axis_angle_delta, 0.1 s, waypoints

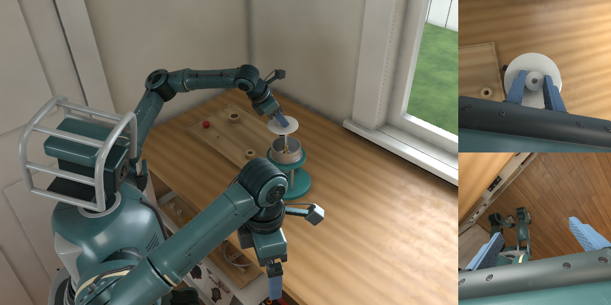R 353 -327 391, 0 0 -100, 0 -100 0, 110. L 578 303 247, 52 4 -85, 8 -100 0, 29. Base. Camera 231 -828 1079, 11 77 -63, 98 -20 -7

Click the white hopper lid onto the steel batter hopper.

right position: 0.0 0.0 0.0
left position: 0.1 -2.9 -0.1; rotation: -0.19 0.06 -0.98 2.5; gripper: 0.0
base: 0.0 0.0 0.0
